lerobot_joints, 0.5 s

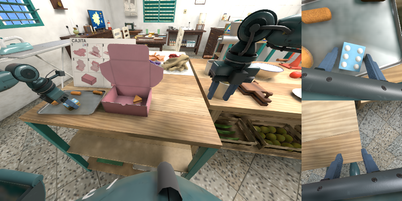R joints 122 45 -105 103 -67 93 -125, 438 -201 962, 1 0 -100, 0 -100 0, 45. L joints 110 86 -109 99 95 -72 -12, 447 464 841, 29 -13 -95, -41 -91 0, 63. Torso joints 252. Base. Camera 114 11 1189, 76 9 -64, 12 -99 0
{"right_j1.pos": 121.8, "right_j2.pos": 45.2, "right_j3.pos": -105.0, "right_j4.pos": 102.7, "right_j5.pos": -67.4, "right_j6.pos": 93.1, "right_j7.pos": -124.7, "right_grip.pos": 41, "left_j1.pos": 110.4, "left_j2.pos": 86.3, "left_j3.pos": -109.4, "left_j4.pos": 99.1, "left_j5.pos": 95.3, "left_j6.pos": -72.3, "left_j7.pos": -12.2, "left_grip.pos": 58, "t1.pos": 251.7, "forward.pos": 0.0, "left.pos": 0.0, "turn_left.pos": 0.0}

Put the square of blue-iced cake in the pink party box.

{"right_j1.pos": 121.8, "right_j2.pos": 45.2, "right_j3.pos": -105.0, "right_j4.pos": 102.6, "right_j5.pos": -67.4, "right_j6.pos": 93.1, "right_j7.pos": -124.7, "right_grip.pos": 41, "left_j1.pos": 110.4, "left_j2.pos": 86.3, "left_j3.pos": -109.4, "left_j4.pos": 99.2, "left_j5.pos": 95.2, "left_j6.pos": -72.3, "left_j7.pos": -12.1, "left_grip.pos": 54, "t1.pos": 251.7, "forward.pos": 0.0, "left.pos": 0.0, "turn_left.pos": 0.0}
